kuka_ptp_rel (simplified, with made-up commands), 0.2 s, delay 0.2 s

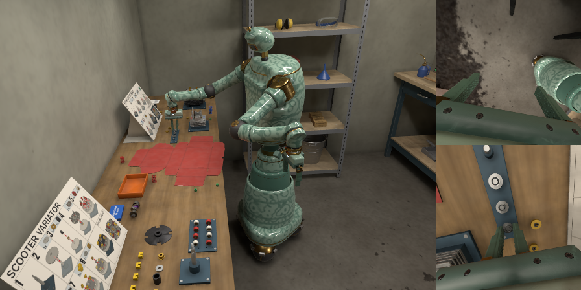R joints 60 25 -47 70 92 -121 -9, 573 -238 30, 1 1 -100, 98 -20 1, 19. L joints 69 14 95 120 64 132 0, 154 573 83, 0 0 -100, 0 -100 0, 110. Torso joints 348. Base. Camera 711 1599 832, -20 -87 -46, -97 24 -4

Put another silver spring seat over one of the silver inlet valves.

R: PTP_REL {A1 -0.04, A2 0.12, A3 -0.03, A4 0.24, A5 0.17, A6 -0.15, A7 0.21}
R: GRIP(0.0)
